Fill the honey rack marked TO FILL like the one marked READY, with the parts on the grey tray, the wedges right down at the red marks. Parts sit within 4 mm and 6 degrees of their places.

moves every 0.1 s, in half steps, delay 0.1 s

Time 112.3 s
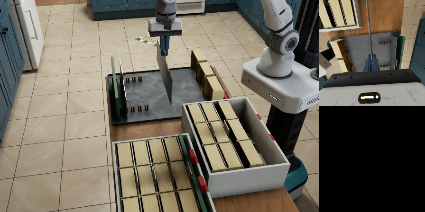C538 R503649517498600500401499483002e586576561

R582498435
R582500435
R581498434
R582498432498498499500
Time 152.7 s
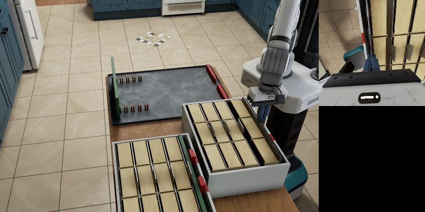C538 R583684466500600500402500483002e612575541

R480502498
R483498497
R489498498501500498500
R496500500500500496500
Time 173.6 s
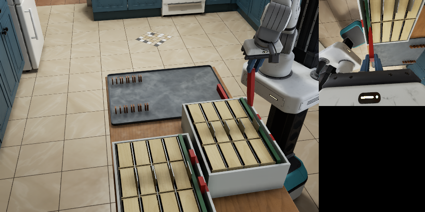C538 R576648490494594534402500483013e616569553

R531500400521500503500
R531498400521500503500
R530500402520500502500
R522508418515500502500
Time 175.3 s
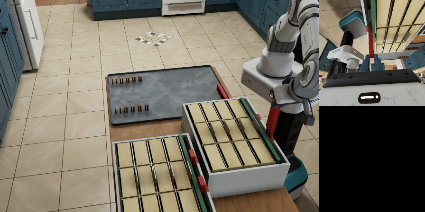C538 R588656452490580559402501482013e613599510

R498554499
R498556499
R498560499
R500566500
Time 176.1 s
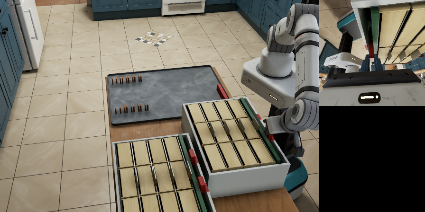C538 R587681452489578562402501482013e612607503

R500514500
R500508500
hold
hold
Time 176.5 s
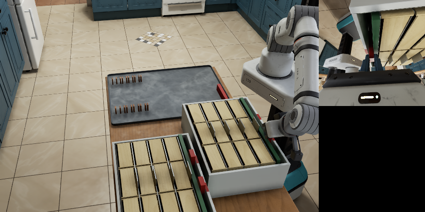C538 R587684452489578562402501482013e611608503

R500504500
R500508500
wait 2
R500506500500500500511
R499502502
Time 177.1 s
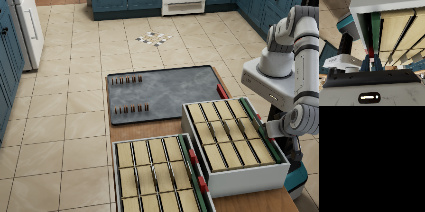C538 R587684452489578562402501482013e611608502

hold
hold
hold
hold
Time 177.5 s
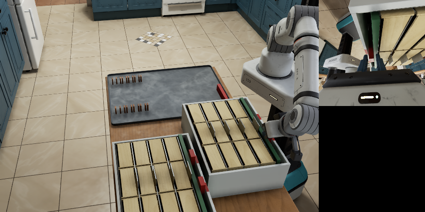C538 R587684452489578562402501482024e611608503

hold
hold
hold
hold
hold
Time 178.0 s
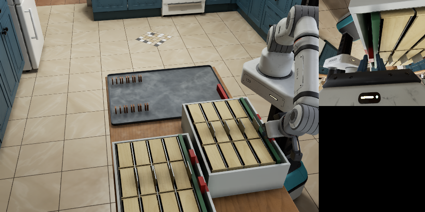C538 R587684452489578562402501482024e611608503

R500480500
R499456502
R497428512496500500500
R494414526489500498497
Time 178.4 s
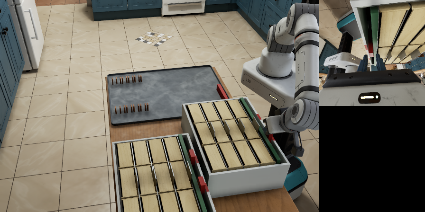C538 R587678452489578561402501482024e612607504

R489426547483500497500
R483454564477500496500
R478490577473500496500
R475516587468500495500
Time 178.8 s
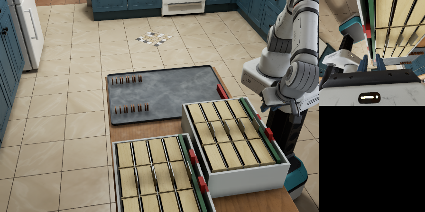C538 R584665463491587549402501482024e612590518

R474530592466500494500
R474534592465500493500
R474536592465500493500
R475536590465500496500
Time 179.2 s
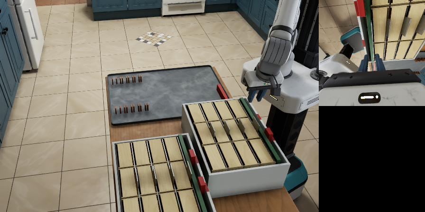C538 R578672483496597525402501482021e612574542

R475536590465500496500
R475534590466500494500
R475534590466500494500
R475534590466500494500
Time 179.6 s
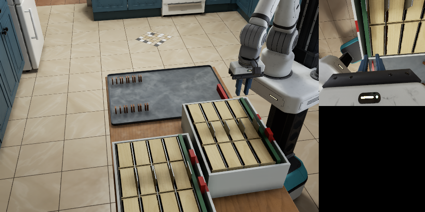C538 R572679502501600499402501482021e615567563

R475532590468502495500
R475532590467500497500
R477532591465500496500
R479532592466500494500
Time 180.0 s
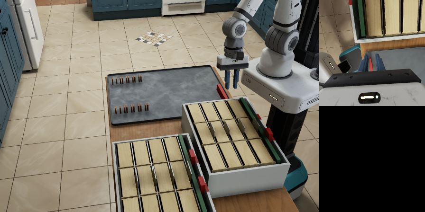C538 R567687522505596473402500483021e618564575

R482532591468498495500
R486532591468498495500
R490530592466500494500
R496530590466500494500
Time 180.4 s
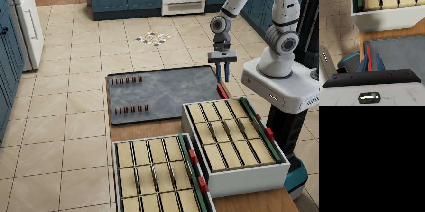C538 R563693542509586450401500483021e611565580

R499524578473498496500
R502518559479498497500
R503512534487498499500
R502506517494498499500
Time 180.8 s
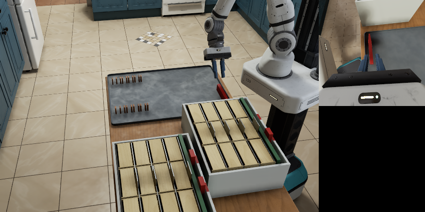C538 R562698558511574434401500484021e596569590

hold
hold
hold
hold
hold
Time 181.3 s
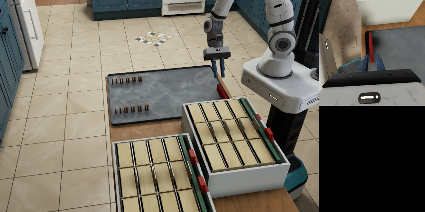C538 R562698559512573433401500483021e593570592

R502512501
R502528501
R501546503
R501556503
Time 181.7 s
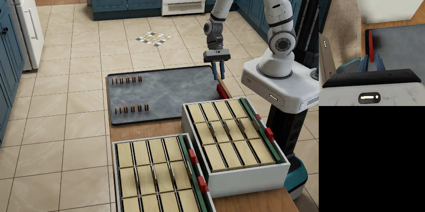C538 R563703559512573433402500483021e590572592

R501546503
R502530501500500500487
R502516501
R500506500
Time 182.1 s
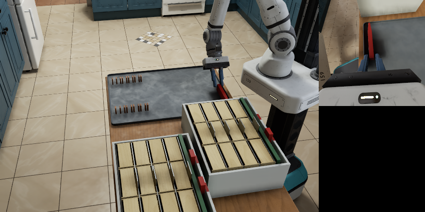C538 R563711559512573433402500483017e579578595

R500502500
hold
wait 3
R499482502506500501500
R499460502511500502500
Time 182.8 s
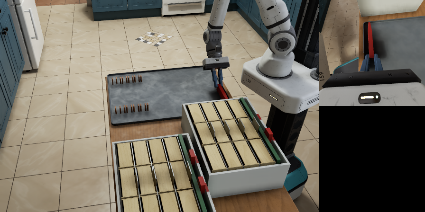C538 R563712559512573432401500483013e578578595

R503428499517500503500
R502406501521500503500
R501396498525500505500
R502396497526500503500
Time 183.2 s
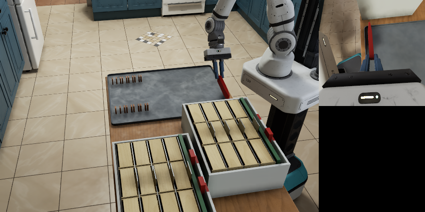C538 R563698560510581442401500483013e601568588

R501396494526500503500
R502396489527500504500
R504398481530500504500
R506402474532500505500
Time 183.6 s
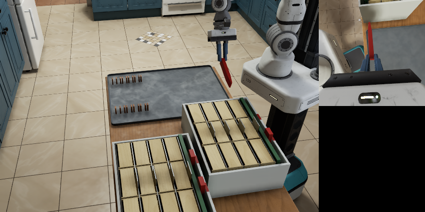C538 R563675558507591460402499482013e633563584

R508414463534500506500
R512428451534502506500
R515454435535502504500
R517480420535500504500
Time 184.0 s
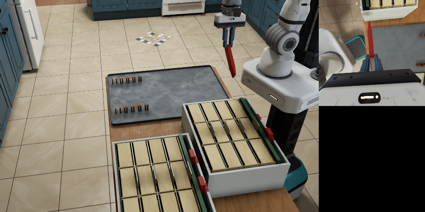C538 R565656551502599485402499482013e646565590

R519494407532500505500
R523498402532500505500
R524500403535500504500
R523502402535502504500
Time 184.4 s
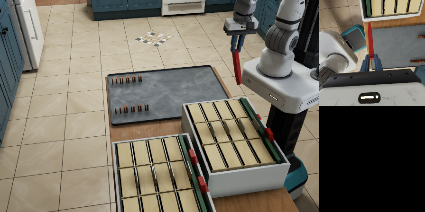C538 R570653532497599511402499482013e634563588

R523500402534502506500
R524498403534500506500
R524496403535500504500
R523496402536500505500
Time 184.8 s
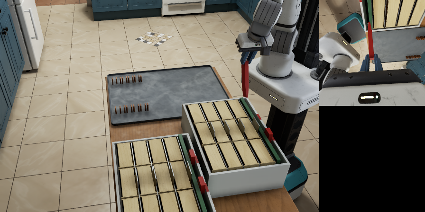C538 R575652511492592537402499482013e620565566

R523496402536500505500
R523496405534500506500
R520496419529500505500
R515498439524500502500
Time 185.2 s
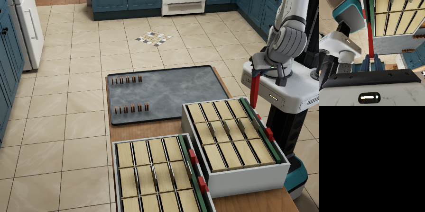C538 R581651489488579561402499482013e615576538

R508498463513502501500
R503498483504500500500
hold
R500500500500500500500
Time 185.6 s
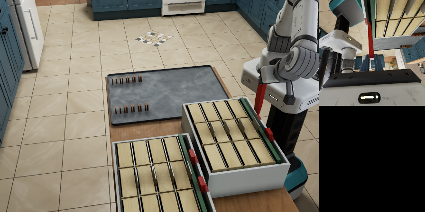C538 R583651480487571569402500482013e614583526

hold
hold
hold
R500514500503500499500
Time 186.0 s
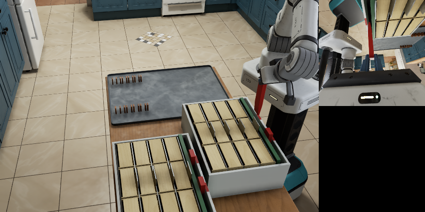C538 R583651479487571570402500482013e613584526

R498532496504500500500
R497548494504502500500
R498554496504502500500
R498554499
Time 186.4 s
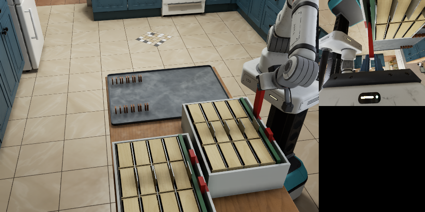C538 R583657479487569571402500482013e613586523

R498556499
R497560501
R498566499
R500562500
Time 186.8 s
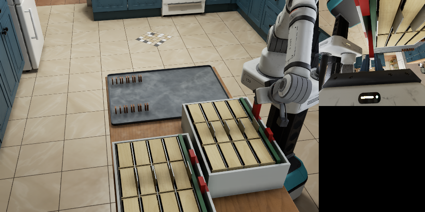C538 R582670479488568572402500483013e611590518

R500552500
R500536500
R500526500
R500516500
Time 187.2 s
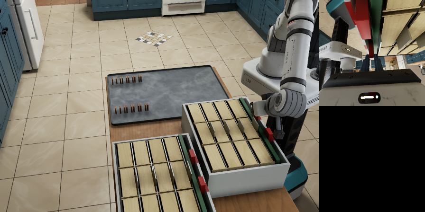C538 R582681479488568572401500483013e610594514

R500508500
hold
hold
R500504500500500500511
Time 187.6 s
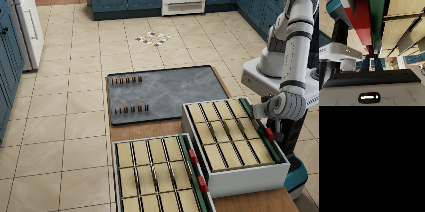C538 R582683479488568573401500483013e610595514

R500502500
hold
hold
hold
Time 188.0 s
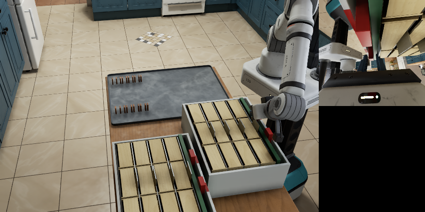C538 R582683479488568573401500483024e610595514

hold
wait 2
R501486491
R502468480500500500516
R505442471
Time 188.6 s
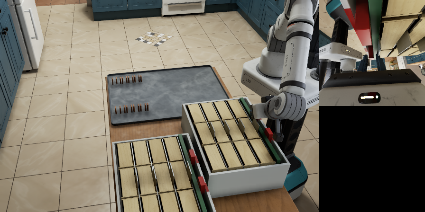C538 R582682478488568573401500483024e610595514

R508422463
R507412460
R507414465
R503432474500500500500
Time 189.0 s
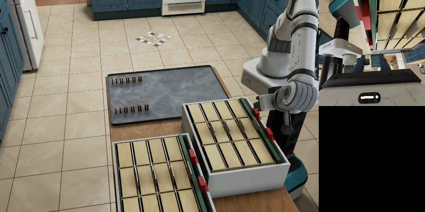C538 R584667470487568572402500483040e611595513

R503456483
R501478491
hold
hold
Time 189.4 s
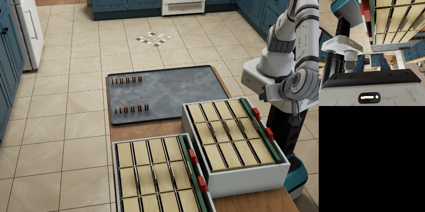C538 R585656466488568572402500483040e612595513

hold
hold
hold
hold
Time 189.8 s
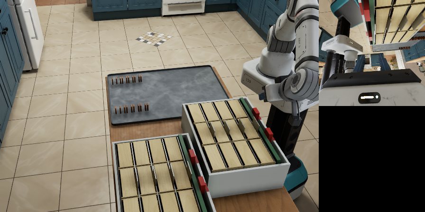C538 R584656466488568572402500483040e612595513

hold
hold
hold
hold
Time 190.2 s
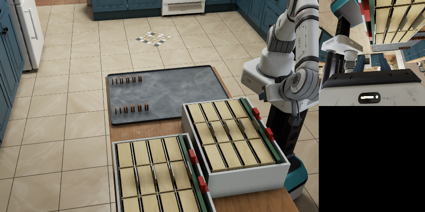C538 R584656466487568572402500483040e612595513

done
